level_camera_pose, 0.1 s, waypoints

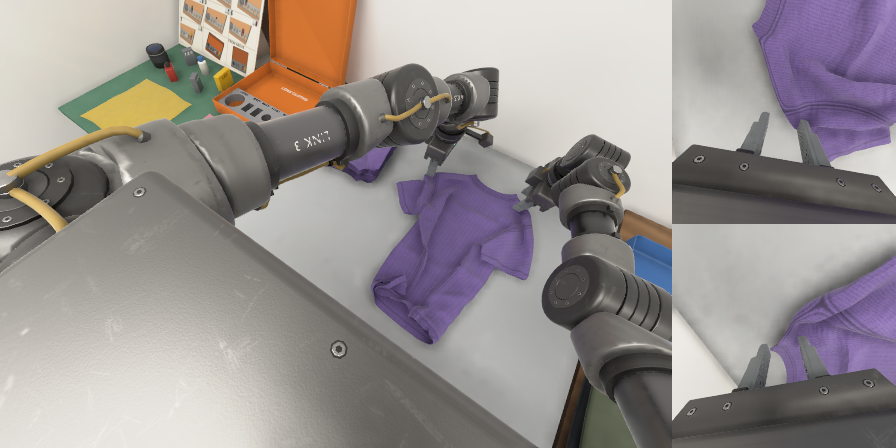R 474 608 439, -2 96 27, -58 21 -79, 40. L 272 609 553, 6 99 8, -59 10 -80, 40. Base. Camera 649, 0 86 52, 100 0 0
R619652360498596527442521421040 L568652388506599508441510420040 B500500500

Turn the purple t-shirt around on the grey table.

R617644358498596527442521421040 L566644386506600508440510420040 B501500500
